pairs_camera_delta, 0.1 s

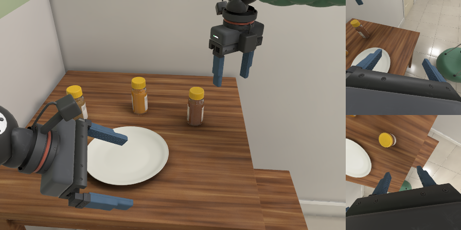R 136 -90 705, -1 81 58, 86 -29 42, 70. L -86 90 503, 75 31 59, 16 77 -61, 110. Camera 1266, 1 -81 -59

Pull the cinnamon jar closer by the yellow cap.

R: position x=-31 y=-4 z=+22 rotation rx=+0.2 ry=+22.6 rz=+16.6 | L: position x=+46 y=+9 z=+26 rotation rx=-0.4 ry=-0.7 rz=-12.6
